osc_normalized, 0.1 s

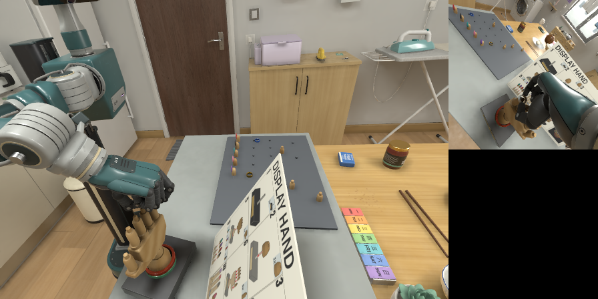R 338 -517 181, 0 0 -100, 98 18 0, 8, tips 18 30 107, 18 62 107, 6 45 64, -10 42 58, -22 41 52. Base. Camera 498 -838 513, -1 83 -55, 100 -5 -9

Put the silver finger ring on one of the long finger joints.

[0.002, -0.001, -0.010, 0.000, 0.000, 0.000, 0.92, 0.000, 0.000, 0.000, 0.000, 0.000, 0.000, 0.000, 0.000, 0.000, 0.000, 0.000, 0.000, 0.000, 0.000, 0.000, 0.000, 0.000, 0.000]
